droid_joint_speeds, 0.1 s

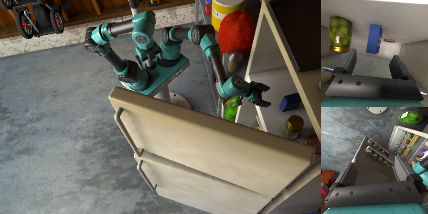R joints -38 2 76 -17 114 47, 383 -235 690, 0 0 -100, 25 97 0, 94. L joints -25 51 61 -83 66 93, 853 94 477, 68 56 -48, -64 77 -1, 83. Camera 1133 -679 1742, -43 25 -87, 68 72 -13

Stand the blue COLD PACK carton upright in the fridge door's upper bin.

[-0.02, -0.01, 0.01, 0.00, 0.00, 0.01, 0.00, 0.27, 0.22, -0.28, -0.62, -0.17, 0.15, 0.12]
